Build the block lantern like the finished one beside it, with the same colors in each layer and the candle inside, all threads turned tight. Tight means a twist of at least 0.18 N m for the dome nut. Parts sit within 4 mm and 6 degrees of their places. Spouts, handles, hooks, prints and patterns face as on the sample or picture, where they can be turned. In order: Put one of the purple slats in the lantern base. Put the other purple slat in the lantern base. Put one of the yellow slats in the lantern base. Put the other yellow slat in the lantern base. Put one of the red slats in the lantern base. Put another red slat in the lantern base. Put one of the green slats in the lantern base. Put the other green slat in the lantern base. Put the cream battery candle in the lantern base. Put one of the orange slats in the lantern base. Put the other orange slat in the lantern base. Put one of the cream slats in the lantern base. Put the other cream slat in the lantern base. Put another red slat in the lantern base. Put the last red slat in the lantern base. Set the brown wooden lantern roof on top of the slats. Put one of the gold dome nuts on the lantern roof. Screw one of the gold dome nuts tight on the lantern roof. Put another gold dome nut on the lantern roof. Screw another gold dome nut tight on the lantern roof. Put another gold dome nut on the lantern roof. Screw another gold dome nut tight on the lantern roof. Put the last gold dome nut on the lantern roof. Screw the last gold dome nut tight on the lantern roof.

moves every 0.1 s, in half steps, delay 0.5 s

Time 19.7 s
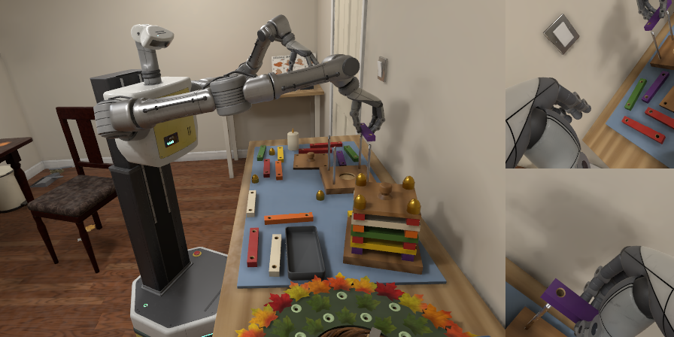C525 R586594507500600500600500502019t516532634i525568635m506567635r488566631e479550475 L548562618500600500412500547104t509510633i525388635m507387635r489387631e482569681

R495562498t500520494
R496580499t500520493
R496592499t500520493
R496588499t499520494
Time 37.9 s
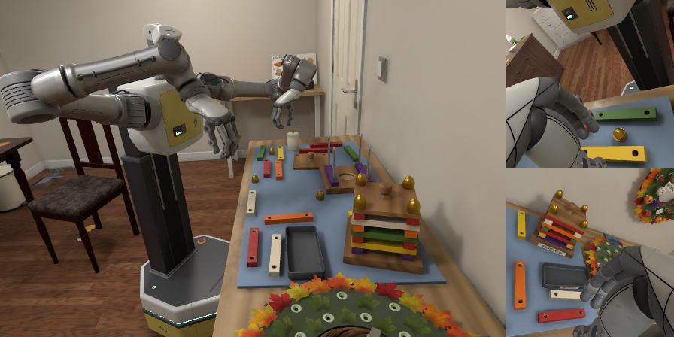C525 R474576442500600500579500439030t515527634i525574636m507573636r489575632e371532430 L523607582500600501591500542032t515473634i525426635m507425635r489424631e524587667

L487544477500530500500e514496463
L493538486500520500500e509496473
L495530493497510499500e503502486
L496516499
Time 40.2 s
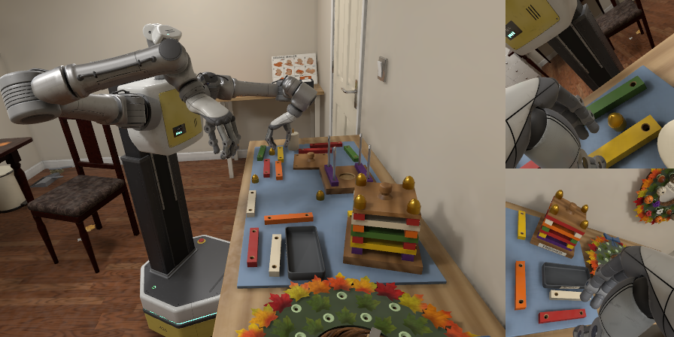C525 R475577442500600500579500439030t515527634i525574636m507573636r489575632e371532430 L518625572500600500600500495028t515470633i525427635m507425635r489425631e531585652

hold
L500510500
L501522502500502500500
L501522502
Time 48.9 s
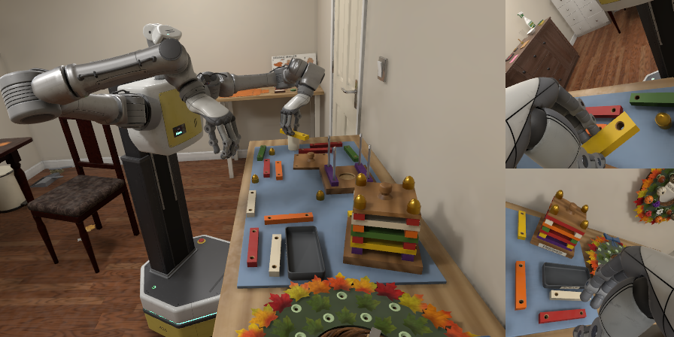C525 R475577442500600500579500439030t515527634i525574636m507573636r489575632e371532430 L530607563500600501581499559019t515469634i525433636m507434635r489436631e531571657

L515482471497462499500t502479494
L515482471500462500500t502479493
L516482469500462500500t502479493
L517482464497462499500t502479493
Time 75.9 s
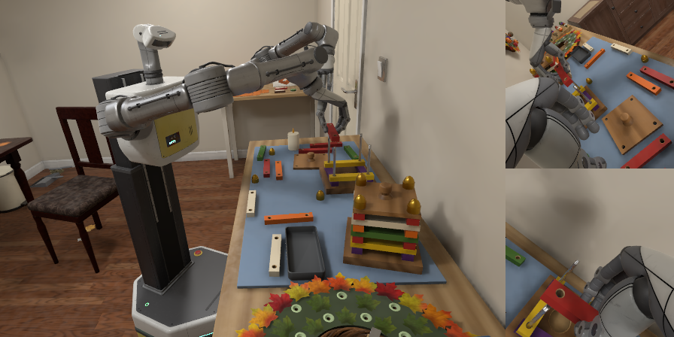C525 R558592508500600500600500500019t516532634i525567635m506567635r489566631e469540448 L564577584500600500522500598031t515473634i525426636m507426635r488426631e508549661

R497536499t499521493i499489496
R497552499t499521493
R497568499t499521493
R496574499t499521493
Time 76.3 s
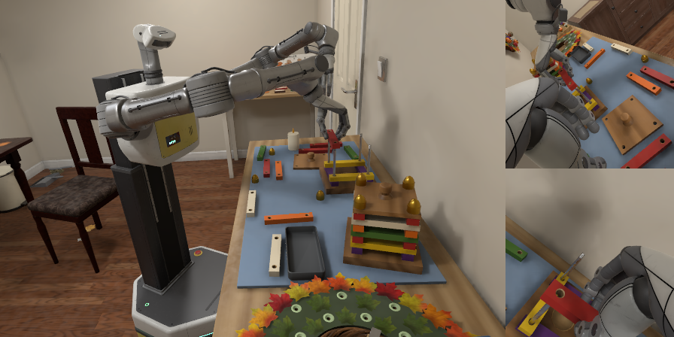C525 R559597508500600500600500500019t516532634i525567635m506567635r489566631e469542448 L564577584500600500522500598031t515473634i525426636m507426635r488426631e508549661

R496566499t498521493
R496550499t498521493
R497532499t498521493
R497520499t499516496i499492498m500496499r500497499
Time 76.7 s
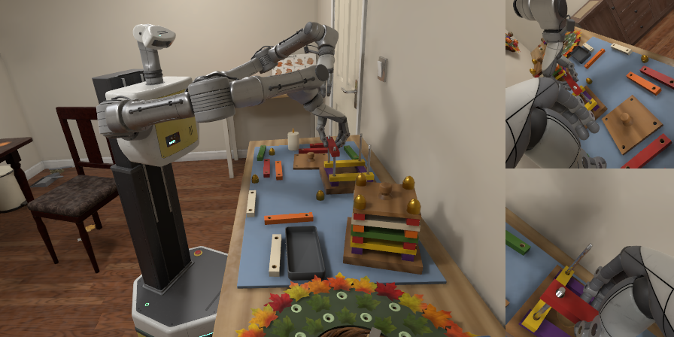C525 R559604508500600500600500500019t516532634i525567635m507567635r489566632e470546447 L564577584500600500522500598031t515473634i525426636m507426635r488426631e508549661

R496508499t499505499i500497500m500499500r500499500
Rt500499500i500501500m500501500r500501500
hold
Rm500501500r500501500
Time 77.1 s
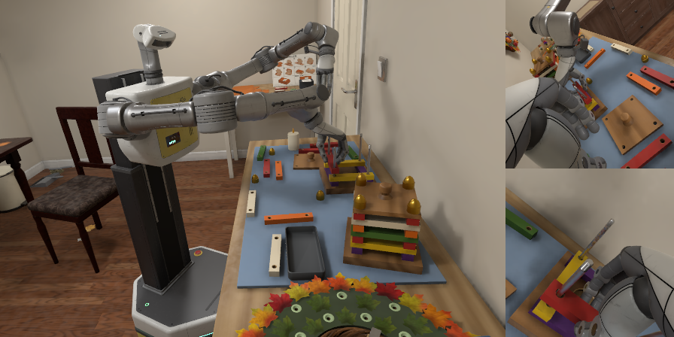C525 R558619508500600500600500500019t516532634i525567635m507567635r489566632e471553447 L564577584500600500522500598031t515473634i525426636m507426635r488426631e508549661

R498498501t500500499i500501500m500501500r500501500
Rt500498500i500503500m500503500r500503500
Rt500497500i500504500m500503500r500503500
R497498499m500503500r500503500
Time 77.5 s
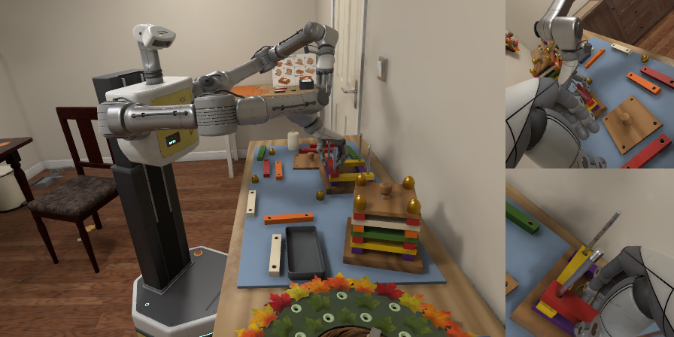C525 R558621508500600500600500500022t515530634i525569635m507568635r489567632e471554447 L564577584500600500522500598031t515473634i525426636m507426635r488426631e508549661

Rt500499500m500502500r500504500
Rm500502500
hold
hold
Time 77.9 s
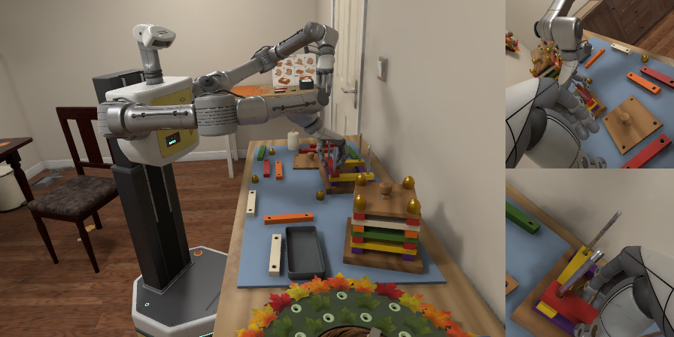C525 R558622508500600500600500500026t515529634i525571635m507570635r489570632e471555447 L564577584500600500522500598031t515473634i525426636m507426635r488426631e508549661

hold
hold
hold
hold
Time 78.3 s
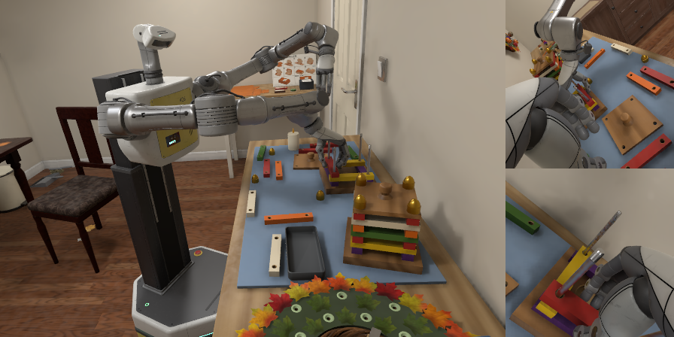C525 R558622508500600500600500500030t515527634i525573635m507574635r489574632e471555447 L564577584500600500522500598031t515473634i525426636m507426635r488426631e508549661

hold
R495482498 Lt500501500i500499500m500499500r500499500
R495464498
R497440499
R497422499
R497404499
R492396495
R474404475500502500500
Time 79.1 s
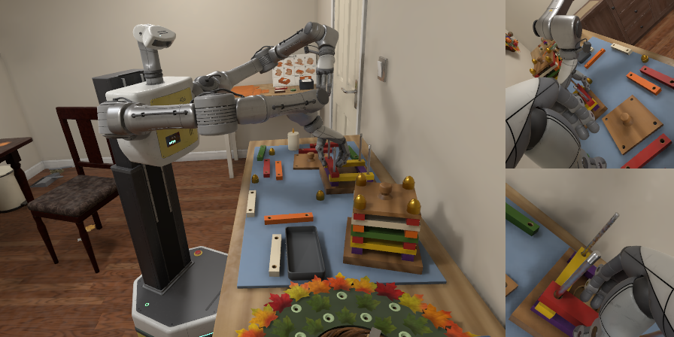C525 R558618508500600500600500500030t515527634i525573635m507574635r489574632e471553447 L564577584500600500522500598032t515473634i525426636m507425635r488425631e508549661

R455420452500506500500
R440442435500512500500
R430458425500514500500
R427468422501516502500
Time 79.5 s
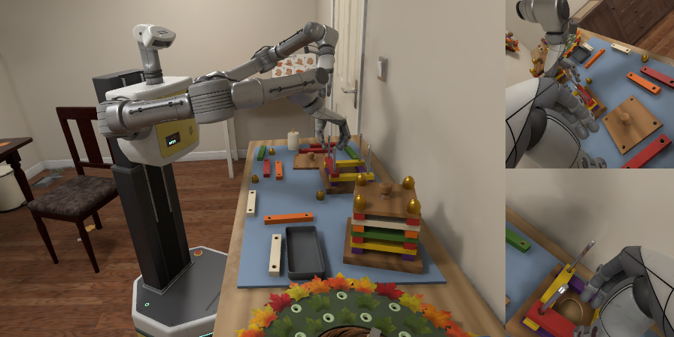C525 R558602508500600500600500500030t515527634i525573635m507574635r489574632e470546447 L564577584500600500522500598032t515473634i525425636m507425635r488425631e508549661

R426474420501516502500
R426480420501518502500
R424482419499518503500 L498500501
R424484419499518503500e427482452 L499510503
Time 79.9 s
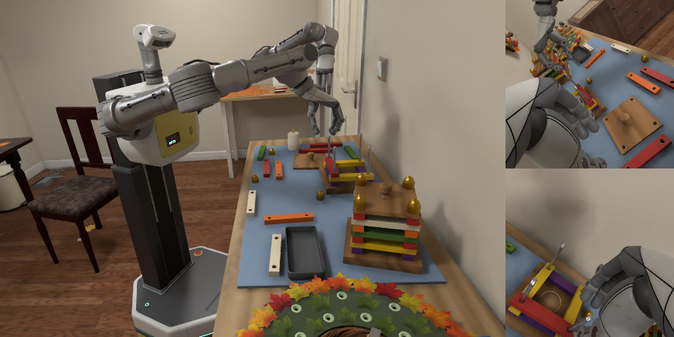C525 R547586495501600500600499493030t515527634i525573635m507574635r489574632e458534435 L564576584500600500522500598032t515473634i525425636m507425635r488425631e508549661

R424488419501520502500 L500526506500498500500
R424490419501520502500 L502552510500494500500
R424490419499520503500 L504574511500492500500
R426492418499520503500 L505592513500488500500
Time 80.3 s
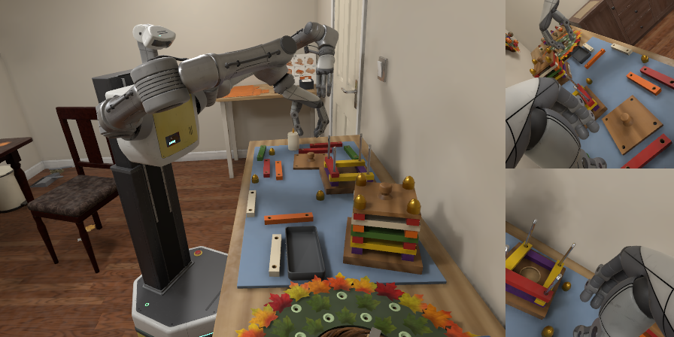C525 R533581480501600500598499482030t515527634i525573635m507574635r489574632e447530425 L564577584500600500522500598032t515473634i525425636m507425635r488425631e508549661

R426494418501520502500 L505602515500486500500e486514516
R423494417500520500500 L505606513500486500500e490514512
R423494417498518501500 L504602511499486498500
R423496417499518503500 L502596510501486497500
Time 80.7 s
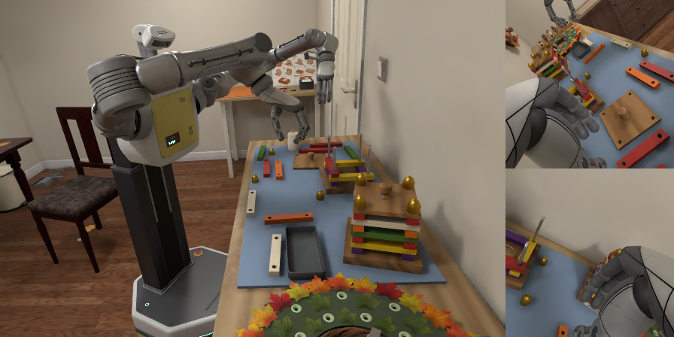C525 R515578461501600500594499466030t515527634i525573635m507574635r489574632e425527412 L565588586500600500519500598032t515473634i525425636m507425635r488425631e506551664

R426496418501518502500 L501586508501488497500
R426496418501516502500e407504491 L499564503
R425498421501514502500 L498540501500496500500
R431498427500512500500 L498518501
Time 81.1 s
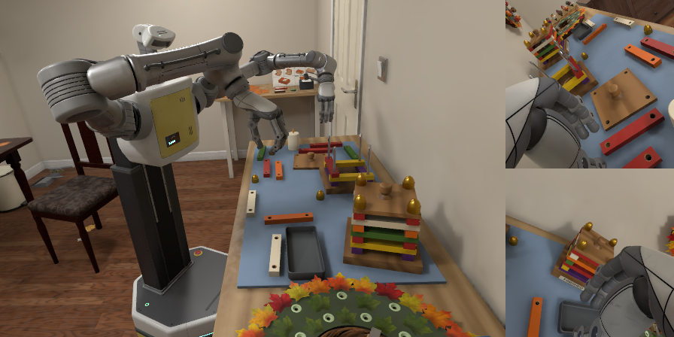C525 R502577445501600500589499454030t515527634i525573635m507574635r489574632e410527406 L566608589499600500510500600032t515473634i525425636m507425635r488425631e504553667

R438498435498510501500 L498504501
R455498452498508501500
R469498469
R486500486
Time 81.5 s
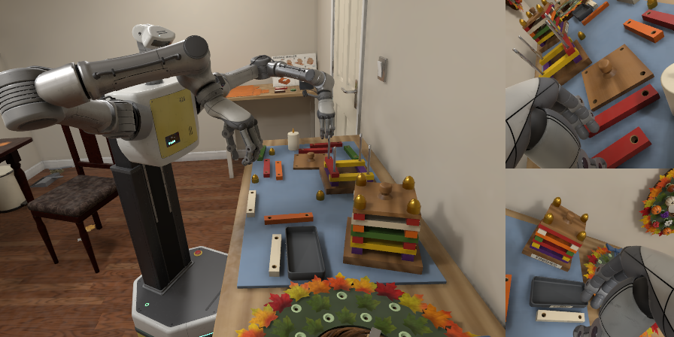C525 R484576426500600500582500443030t515527634i525573635m507574635r489574632e383529403 L567625590500600500502500600032t515473634i525425636m507425635r488425631e504558668

R494500496
hold
hold
hold
